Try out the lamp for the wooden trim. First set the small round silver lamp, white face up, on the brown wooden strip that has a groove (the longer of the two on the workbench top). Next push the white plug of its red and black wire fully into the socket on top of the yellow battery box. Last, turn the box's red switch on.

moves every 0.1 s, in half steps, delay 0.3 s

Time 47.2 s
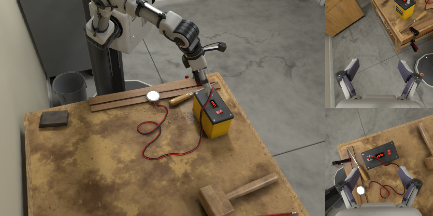C550 R544694453542591502506500400096e455635494 L602668586518569430407534509096e520625659

hold
hold
hold
hold
hold
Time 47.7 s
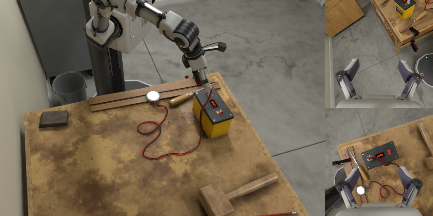C550 R544694453542591502506500400096e455635494 L602668586518569430407534509096e520625659

hold
hold
hold
hold
hold
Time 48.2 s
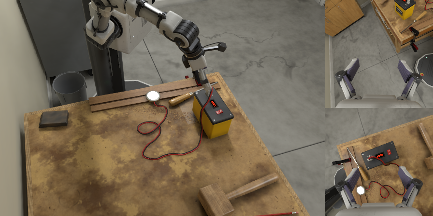C550 R544694453542591502506500400096e455635494 L602668586518569430407534509096e520625659

hold
hold
hold
hold
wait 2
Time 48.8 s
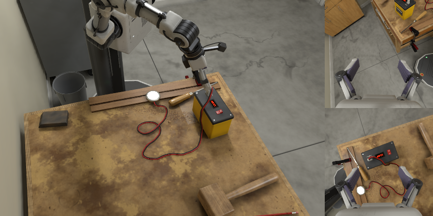C550 R544694453542591502506500400096e455635494 L602668586518569430407534509096e520625659

hold
hold
hold
hold
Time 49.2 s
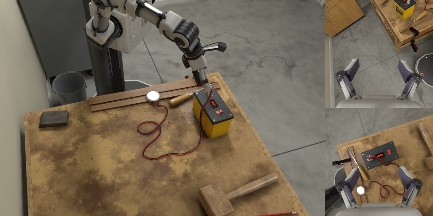C550 R544694453542591502506500400096e455635494 L602668586518569430407534509096e520625659

hold
hold
hold
hold
hold
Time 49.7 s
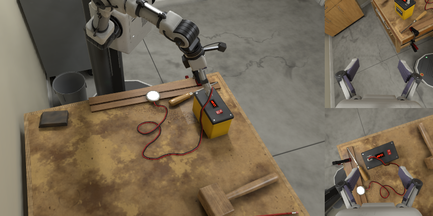C550 R544694453542591502506500400096e455635494 L602668586518569430407534509096e520625659

done
